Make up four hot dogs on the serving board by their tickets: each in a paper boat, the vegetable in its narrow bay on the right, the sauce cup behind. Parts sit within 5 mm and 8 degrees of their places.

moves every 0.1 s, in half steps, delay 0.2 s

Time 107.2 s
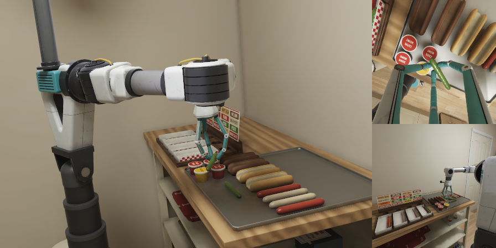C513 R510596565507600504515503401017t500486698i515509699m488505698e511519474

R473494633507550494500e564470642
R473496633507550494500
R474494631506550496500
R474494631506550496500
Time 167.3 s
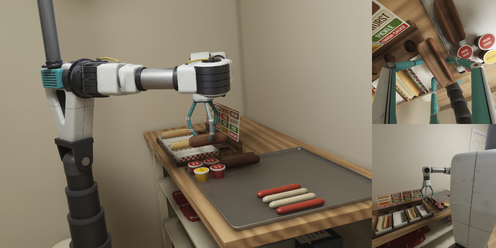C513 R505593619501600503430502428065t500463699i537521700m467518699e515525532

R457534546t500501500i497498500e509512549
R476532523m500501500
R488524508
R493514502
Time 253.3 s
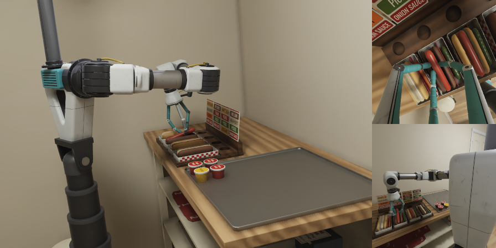C513 R485603681520598505433517428021t500485698i518511700m487505698e511534598

Rt500497500i501501499m498501499
Rt500497500i502501499m497502500
Rt500494500i504502499m493505500
Rt500494501i503501500m494506501
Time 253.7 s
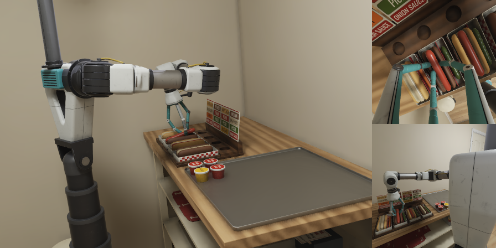C513 R485603681520598505433517428026t500482698i520512700m485506698e511534598

Rt500495501i501500500m495505501
hold
R498488499
R498472495m498503502
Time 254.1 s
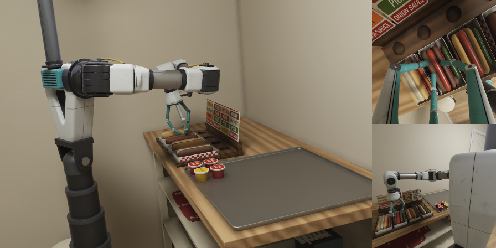C513 R485603681520598505433517428037t500475699i523513700m479511698e511534598

R497460490499504502500m498502501
R497458486500512504500m500501500
R498466484501522509500m500499500
R499476487499534513500
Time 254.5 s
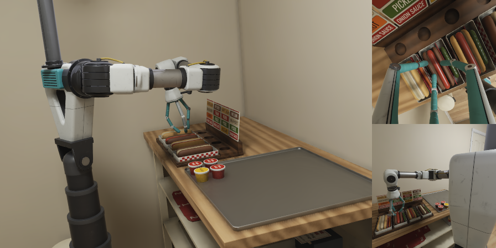C513 R485598679519598505431517429039t500475699i523513700m477514700e512532597

R499482487501542515500
R499488487500546517500
R499490487500548517500
R499490487499548519500
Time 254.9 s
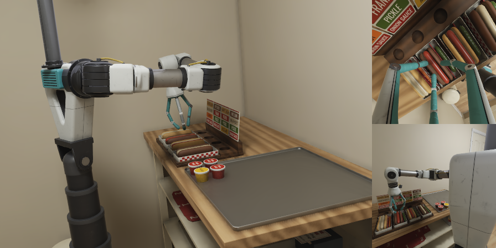C513 R485595677512599502417511445039t500475699i523513700m477513700e513532595

R499490485500542517500
R499488485499534513500
R498490484499522508500
R497492486500514504500
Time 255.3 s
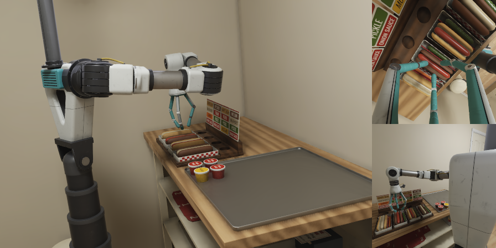C513 R485594674503600500406503467039t500475699i523513700m477513700e513534592

hold
R498496495499504502500
hold
hold
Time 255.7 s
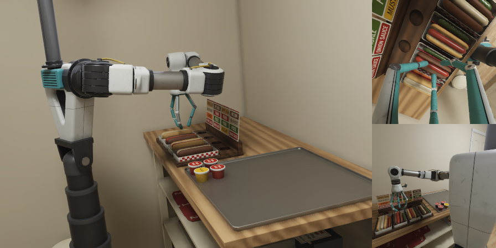C513 R484593673500600500404501473039t500475699i523513700m477513700e514535590

hold
hold
R499490487t500494501i505502500m496503500
R501482470500502500500t500488501i509505500m491506500
R505480442500508500500t500490500
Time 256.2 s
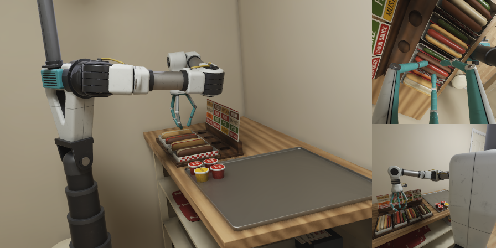C513 R484593672500600500404500473042t500473699i524514700m476513700e514535590

R507486419500516500500
R511496399500526500500
R511504387500536500500
R513508381500542500500e515500375
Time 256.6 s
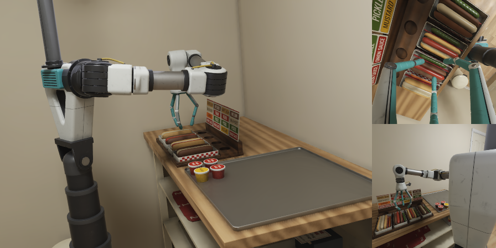C513 R486591661500600500402500480061t500463699i531518700m468519700e517534580

R513510376500546500500
R513510376498548499500
R513510376498548499500
R512510378497548501500
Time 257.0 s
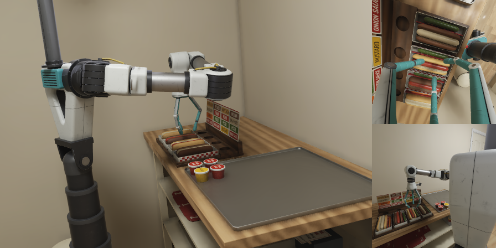C513 R489593642500600501400500505061t500463699i532518700m468519700e519534559

R512510378499548502500
R512510378499548502500
R513510376500548500500
R512510378498546499500
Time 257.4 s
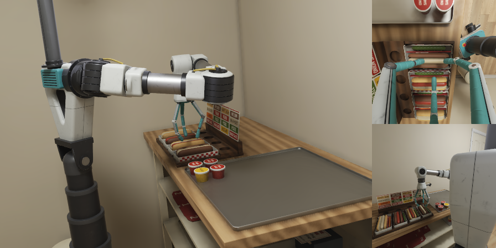C513 R491595622500600501405500531061t500463699i532518700m468519700e516533537

R512510378498546499500
R512510378498546499500
R513512381500544500500
R510516388500538500500
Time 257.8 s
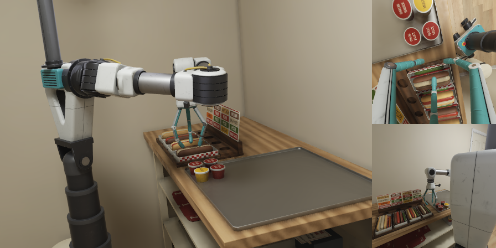C513 R494597602500600500417500555061t500463699i532518700m468519700e508528515

R509522403500528500500
R506526427
R505524453497508501500
R501520475
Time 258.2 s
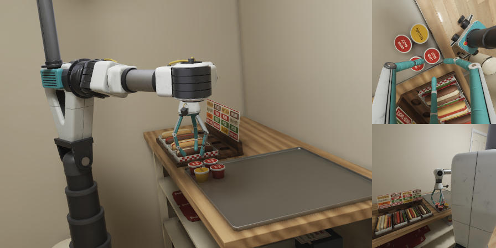C513 R496600585500600501428500569061t500463699i532518700m468519700e496521497

R500512489
R498508495500500500500
R497502497
hold
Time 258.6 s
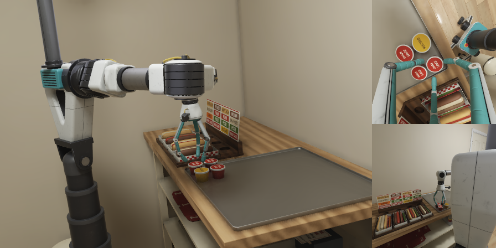C513 R496603582500600500429500570061t500463699i532518700m468519700e494520494

hold
hold
R493512502
R490526503
R490534503
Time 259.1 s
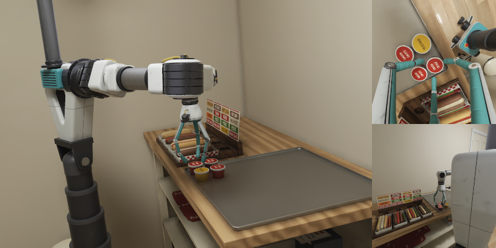C513 R496603581500600500429500570061t500463699i532518700m468519700e493519494

R493532502
R496520500
hold
hold
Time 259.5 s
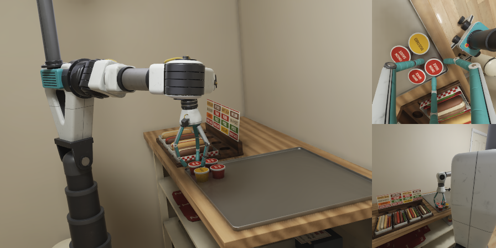C513 R495609582500600500429500570061t500463699i532518700m468519700e494520495

hold
Rt500503500i497498500m503498500
Rt500505500i495497500m505497500
Rt500505500
Rt500505500i496498500m504497500
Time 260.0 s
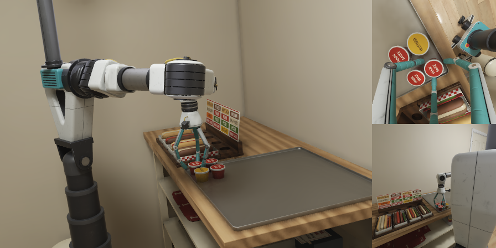C513 R495610582500600500429500570057t500465699i530517700m470518700e494520495

Rt500504499i494497498m506496498
Rt500506498i490494497m510494497
hold
R497486501t500506499i493496498m508496498
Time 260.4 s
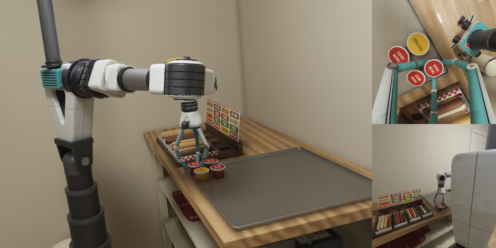C513 R495610582500600500429500570049t500469699i526515699m473515700e494520495

R497472501
R497452501
R496438500t500505499
R496430500
